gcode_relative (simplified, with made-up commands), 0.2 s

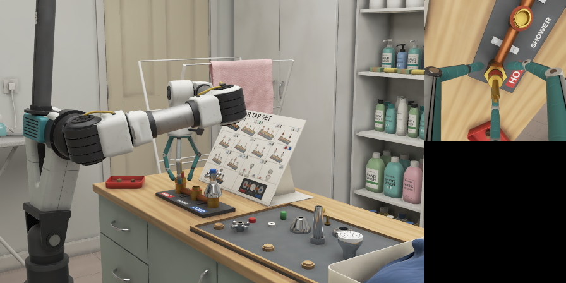R 491 34 943, 0 0 -100, -99 15 0, 47, tips 0 -30 200, 26 15 200, -25 15 200. Base. Camera -575 -1607 1430, 58 79 -18, 81 -59 -1

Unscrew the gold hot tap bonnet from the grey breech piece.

G91 G1 X-0.5 Y-0.1 Z-0.1 A0.0 B-0.1 C-24.9 S47.1
